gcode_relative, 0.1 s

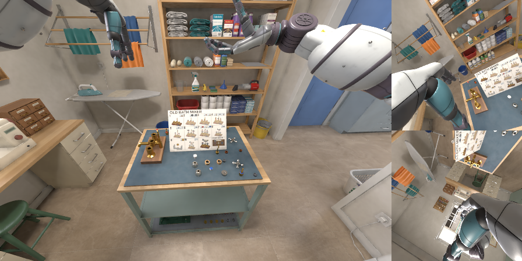R 704 -219 744, 35 73 59, 17 56 -81, 119, tips 21 -14 152, 30 130 154, 6 130 154. L 653 130 644, 0 0 -100, -100 0 0, 119, tips 21 14 152, 30 -130 154, 6 -130 154. Base. Camera 124 -16 707, 79 -15 -59, -18 -98 0

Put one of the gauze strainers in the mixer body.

T1 G91 G1 X16.9 Y-9.3 Z-8.2 A7.9 B8.4 C-1.0 S119.0
